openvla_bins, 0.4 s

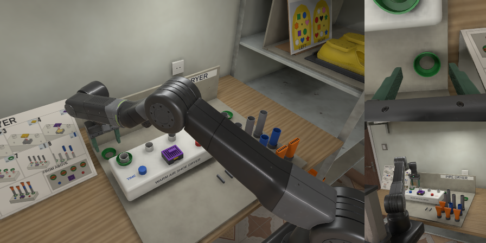R -286 87 932, 1 77 63, -83 36 -43, 74. Base. Camera 743, 0 -77 -63

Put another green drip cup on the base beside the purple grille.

122 139 144 128 128 128 172 128 128 128
